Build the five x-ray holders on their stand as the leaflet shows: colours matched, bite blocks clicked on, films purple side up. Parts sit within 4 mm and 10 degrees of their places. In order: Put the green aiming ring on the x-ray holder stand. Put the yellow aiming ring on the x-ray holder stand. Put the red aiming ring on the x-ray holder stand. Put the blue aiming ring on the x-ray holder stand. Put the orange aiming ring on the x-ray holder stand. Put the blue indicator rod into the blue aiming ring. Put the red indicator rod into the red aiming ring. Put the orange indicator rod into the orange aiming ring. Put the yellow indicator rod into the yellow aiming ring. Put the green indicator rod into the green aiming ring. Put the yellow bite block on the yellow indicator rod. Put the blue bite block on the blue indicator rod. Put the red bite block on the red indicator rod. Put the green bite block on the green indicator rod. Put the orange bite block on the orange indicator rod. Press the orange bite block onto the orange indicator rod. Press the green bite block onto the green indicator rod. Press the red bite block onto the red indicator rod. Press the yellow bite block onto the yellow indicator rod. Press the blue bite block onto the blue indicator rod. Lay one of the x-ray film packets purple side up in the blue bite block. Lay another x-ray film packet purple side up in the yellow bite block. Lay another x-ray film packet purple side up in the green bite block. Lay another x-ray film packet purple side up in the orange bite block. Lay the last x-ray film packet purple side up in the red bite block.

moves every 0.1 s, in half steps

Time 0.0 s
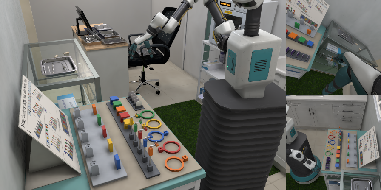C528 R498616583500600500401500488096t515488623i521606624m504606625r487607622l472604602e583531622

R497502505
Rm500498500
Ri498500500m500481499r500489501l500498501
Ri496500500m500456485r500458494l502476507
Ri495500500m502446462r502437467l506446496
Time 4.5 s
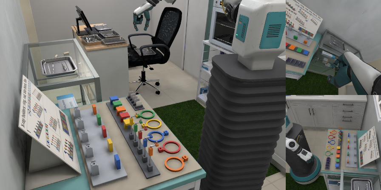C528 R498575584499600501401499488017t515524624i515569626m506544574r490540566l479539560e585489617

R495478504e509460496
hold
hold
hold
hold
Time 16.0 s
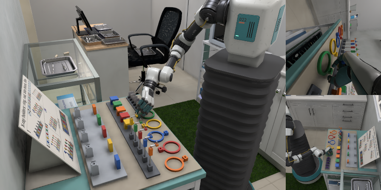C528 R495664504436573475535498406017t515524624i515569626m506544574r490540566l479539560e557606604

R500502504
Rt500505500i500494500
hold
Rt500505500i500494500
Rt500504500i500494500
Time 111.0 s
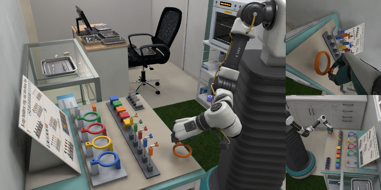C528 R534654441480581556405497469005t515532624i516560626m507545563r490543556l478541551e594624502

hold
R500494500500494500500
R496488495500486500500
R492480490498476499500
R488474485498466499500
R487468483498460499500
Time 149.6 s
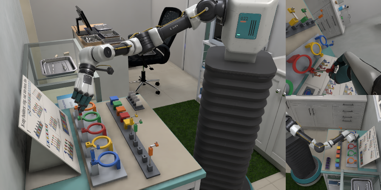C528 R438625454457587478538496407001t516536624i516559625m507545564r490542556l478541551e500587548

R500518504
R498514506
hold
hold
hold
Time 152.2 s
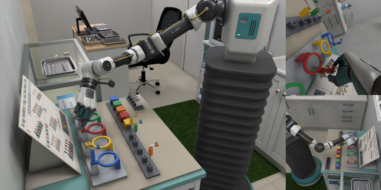C528 R438640454456587478538496408012t515528624i515566625m506543573r490540563l479538557e504593544

Rm500500502r500500502
Rr500500502l500500502
Rm500501502r500500502
R497500505
R497486505r500501501l500501501
R500468504
R510444499r500500501
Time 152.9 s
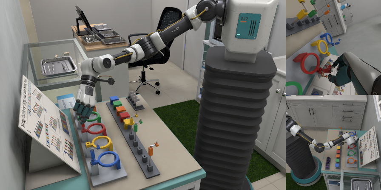C528 R438637454456587478538496407012t515528624i515566625m507544575r490540566l478539560e503592545

R521428492
R548430476499500502500
R573446463
R591462453499500502500
R593470450
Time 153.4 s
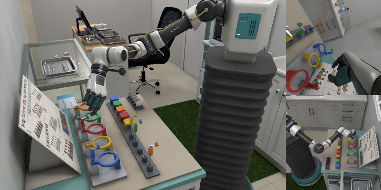C528 R453621445455587478538496408012t515528624i515566625m507544575r490540566l478539560e502591549

R595480447499500502500
R597486448
R597496448499500502500
R598502446
R598510446499500502500
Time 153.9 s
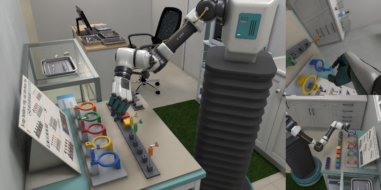C528 R478619431454586478538496407012t515528624i515566625m507544575r490540566l478539560e514606536

R597516448
R597524448499500502500
R594530448499500502500
R587534453
R579536458499500502500
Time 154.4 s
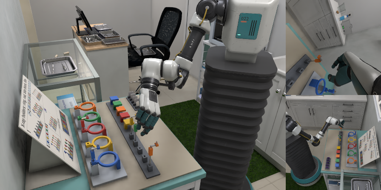C528 R501625418453585477538496407012t515528624i515566625m507544575r490540566l478539560e539619518

R560532469
R538524481
R516514494
R502508501500500500500
hold
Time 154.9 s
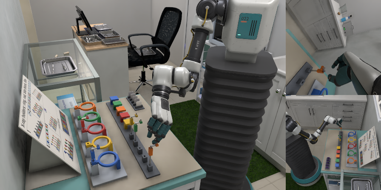C528 R508629414452585477538496408012t515528624i515566625m507544575r490540566l478539560e551621513

R495502504
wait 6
R495502504
hold
hold
hold
R495516504499500502500
R495532504498500503500
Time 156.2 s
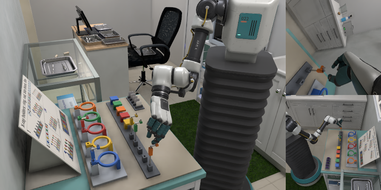C528 R508629413452585477538496408012t515528624i515566625m507544575r490540566l478539560e551621513

R497546505
R497546505
R497544505
R495538504
R497524505
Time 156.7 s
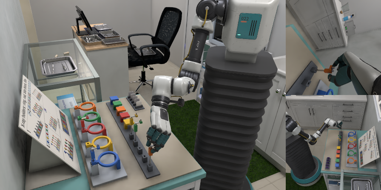C528 R508639413451584476538496408012t515528624i515566625m507544575r490540566l478539560e553623516

R498512503
R498502503
Rt500505500i500496500
hold
Rt500505500i500496500
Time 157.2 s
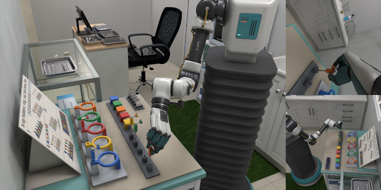C528 R508641413451584476538496408007t515532624i515563625m507544575r490540566l478539560e553623516

Rt500505500i501496500
Rt500504500i501496500
Rt500505500i501496500
Rt500503499i500497499m500500499r500500499
Rt501507497i501493497m500500497r500501498l501500498
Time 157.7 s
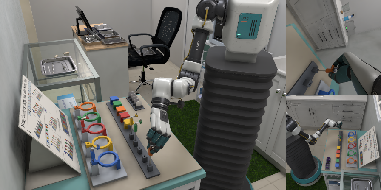C528 R508641413451584476538496408002t515535625i516560626m507544575r490540566l478539560e553623516

Rt501512495i501488495r500500497
Ri502489496m500500497r500500497l501500497
Rm500500497r500500497
Rm500500497r500500497l501500497
Rm500500497r500500497
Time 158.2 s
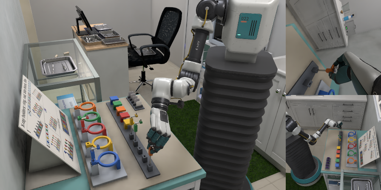C528 R508641413451584476538496408000t515536624i516559625m507544569r490540562l479539556e553623516

R495500504501502498500
R492500502502502494500t501511497m500500497r500500497l500500498
R488500500504500490500
R488500500504500490500m500500497r500501498l500500498
R492492502
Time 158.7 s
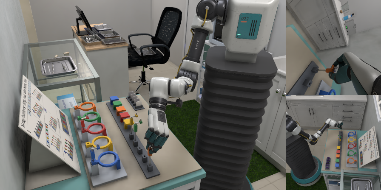C528 R506641413455587478538497407001t515536624i516559625m507544565r491540558l479539553e550622515

R496484502m500501497r499501499l500501499
R498472503
R497466505r499501499l500501499
R497464505
R497468505
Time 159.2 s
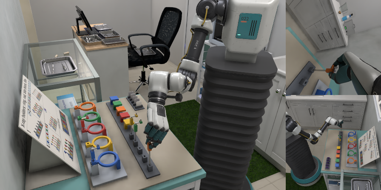C528 R506634413456587479538496407001t515536624i517559625m507545563r490541557l478541551e549620513

R498480503r500502499l500501499
hold
R497502505
hold
hold
R485498512500496500500
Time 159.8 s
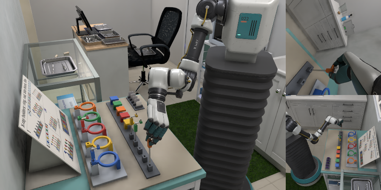C528 R506631413456587479538496407001t515536624i517559625m507545563r490543556l478542551e548620512

R472492522500494500500
R452484538501488498500
R437480550499484497500
R424474561498480499500
R418472566498480499500
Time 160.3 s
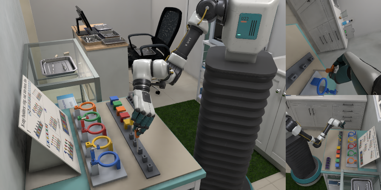C528 R495627421458587474547497412001t515536624i517559625m507545563r490543556l478542551e531616523

R415470567499478497500t502511496i501490497
R415470567501478498500
R420474563501480498500
R430476558498482499500
R447482547498486499500
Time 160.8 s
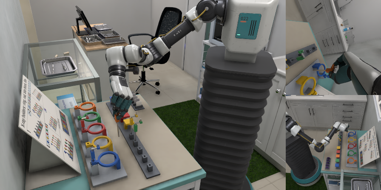C528 R477619435464587468562497422001t516537624i516560625m507545563r490543556l478542551e508599541

R463490536498490499500
R481496519
R491500511501498498500
hold
hold
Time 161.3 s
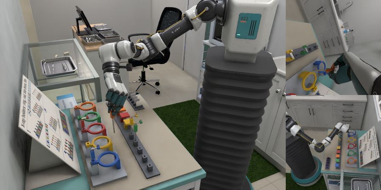C528 R472617438466588466566496425001t516537624i516560625m507545563r490543556l478542551e504593544

hold
hold
hold
R500504507
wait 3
B500500499
B504501491
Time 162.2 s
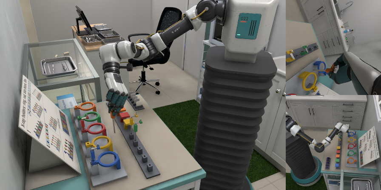C528 R472618438466588466565496424001t516537624i516560625m507545563r490543556l478542551e504594544

B512504476
B520506458
B526508444
B531508435
B533509431
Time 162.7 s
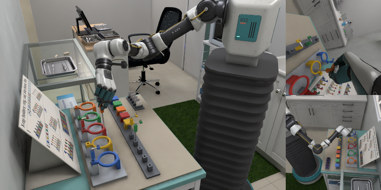C528 R461618449462588471555496417001t516537624i516560625m507545563r490543556l478542551e506594550

R501500510t501510497i502488496 B532508432
R503498514499500502500 B528508438
B522506450
B515504465
B506501484
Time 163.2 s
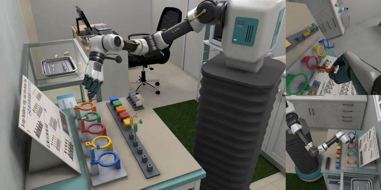C528 R445617471456587480535496407001t516536624i516559625m507545563r490543556l478542551e511593559

hold
hold
hold
R498500499
hold
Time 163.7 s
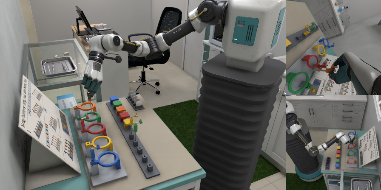C528 R444618471456588480535496406001t516536624i516559625m507545563r490543556l478542551e511596555

hold
hold
hold
hold
R489502517
R475504532
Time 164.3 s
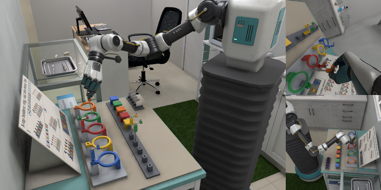C528 R443618471456588480535496406001t516536624i516559625m507545563r490543556l478542551e511595555

R458508556
R442510572
R432512585
R427512589
R431512587
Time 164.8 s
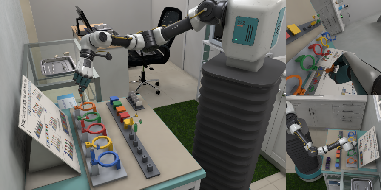C528 R430620488456588480535496406001t516536624i516559625m507545563r490543556l478542551e507587560

R436510578
R452510562
R466508542
R483504523
hold
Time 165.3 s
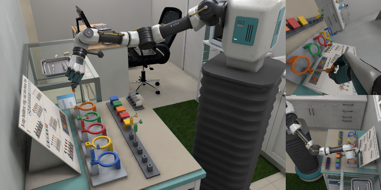C528 R419622500456588480535496406001t516536624i516559625m507545563r490543556l478542551e504583557

hold
hold
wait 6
R498500503
R497500501
hold
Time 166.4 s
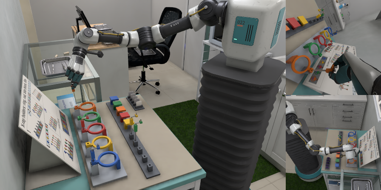C528 R419622501456588480535496406001t516536624i516559625m507545563r490543556l478542551e504583556

R497500501
hold
hold
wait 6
R500504504497496501500
R500506504496494502500
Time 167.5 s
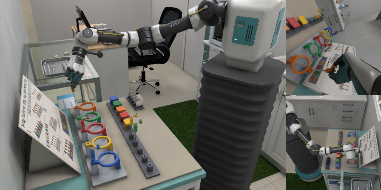C528 R419622501456587479536496407001t516536624i516559625m507545563r490543556l478542551e504583556

R497510505496494502500
R498510503496494502500
R498514503
R500518504
R500520504
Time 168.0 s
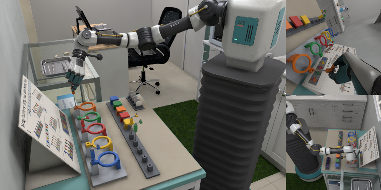C528 R418625501456586476539494408001t516536624i516559625m507545563r490543556l478542551e503583555

R500520504
hold
R498506503
hold
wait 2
R499512502
